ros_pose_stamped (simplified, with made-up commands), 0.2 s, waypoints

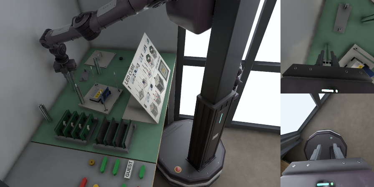R -40 -258 592, 0 0 -100, -100 0 0, 40. L 509 518 912, 0 0 -100, -52 -85 0, 20. Base. Camera -521 695 1724, 59 -37 -72, -59 -80 -8
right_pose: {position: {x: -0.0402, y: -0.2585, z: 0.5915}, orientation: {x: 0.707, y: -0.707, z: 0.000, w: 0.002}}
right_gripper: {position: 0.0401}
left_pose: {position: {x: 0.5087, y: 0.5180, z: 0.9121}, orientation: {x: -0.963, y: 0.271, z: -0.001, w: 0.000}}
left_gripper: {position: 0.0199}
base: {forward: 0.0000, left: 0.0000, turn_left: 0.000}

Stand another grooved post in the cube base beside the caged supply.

right_pose: {position: {x: -0.0401, y: -0.2584, z: 0.5916}, orientation: {x: 0.707, y: -0.707, z: 0.000, w: 0.002}}
left_pose: {position: {x: 0.5091, y: 0.5168, z: 0.9255}, orientation: {x: -0.963, y: 0.271, z: -0.001, w: 0.000}}
left_gripper: {position: 0.0001}
